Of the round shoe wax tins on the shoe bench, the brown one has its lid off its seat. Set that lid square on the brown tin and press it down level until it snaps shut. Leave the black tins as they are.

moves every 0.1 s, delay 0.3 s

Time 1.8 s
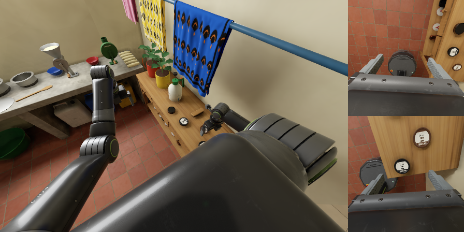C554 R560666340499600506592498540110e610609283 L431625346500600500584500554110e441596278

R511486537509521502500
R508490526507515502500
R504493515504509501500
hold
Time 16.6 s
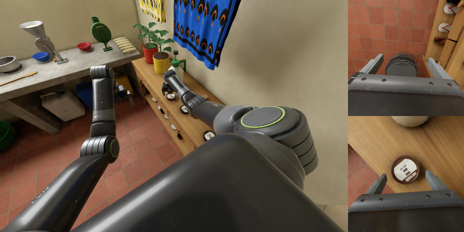C555 R496660410501597525600500496096e531605332 L431625346500600500584500554110e442596277

hold
hold
R500499498
hold
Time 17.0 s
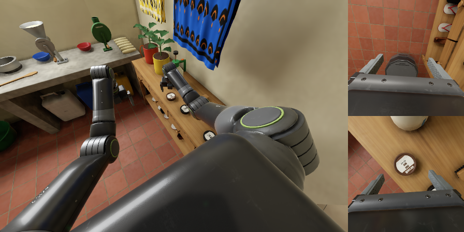C555 R496649408501597525600500496110e533606332 L431625346500600500584500554110e442596278

hold
hold
hold
hold
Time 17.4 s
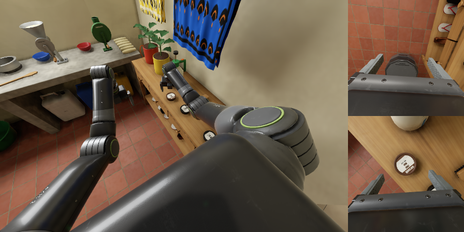C555 R496649408501597524600500496110e533606332 L431625346500600500584500554110e442596278

hold
hold
hold
hold
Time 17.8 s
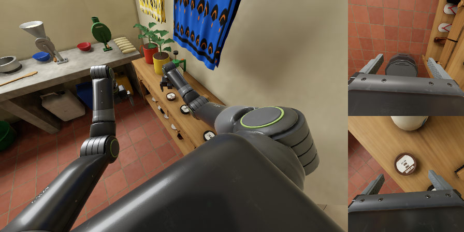C555 R496649408501597524600500496110e533606332 L431625346500600500584500554110e442596277

done
